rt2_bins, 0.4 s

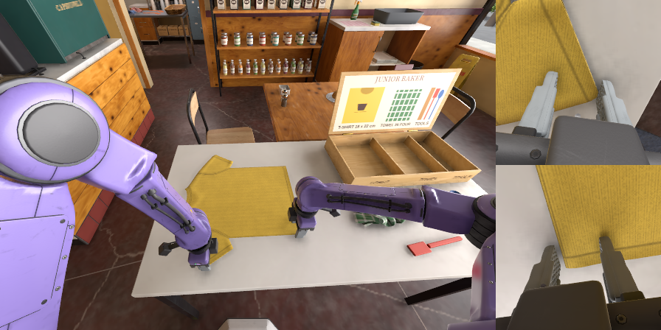R 444 -176 16, 0 0 -100, 100 5 0, 44. L 341 130 15, 0 0 -100, -100 -5 0, 44. Base. Head 0 46. Camera 131 0 655, 70 0 -72, 0 -100 0

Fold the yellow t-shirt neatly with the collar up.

0 128 128 126 128 128 128 135 128 128 126 128 128 128 136 128 128 128 128 128
